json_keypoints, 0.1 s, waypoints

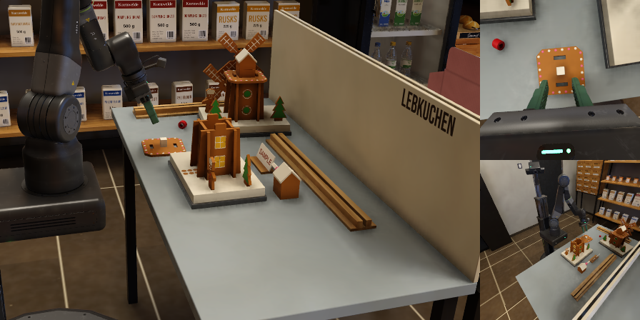R 363 223 103, 38 -4 -92, -9 -100 0, 41. Base. Camera -9 -1570 775, 31 86 -40, 95 -32 4
{"arm": {"points": [317.9, 227.2, 213.9, 366.3, 252.9, 102.9, 360.6, 192.4, 103.1]}, "base": [0.0, 0.0, 0.000]}

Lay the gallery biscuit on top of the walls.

{"arm": {"points": [319.1, 226.6, 201.7, 367.8, 253.2, 91.0, 362.8, 192.7, 90.9]}, "base": [0.1, 0.4, 0.000]}
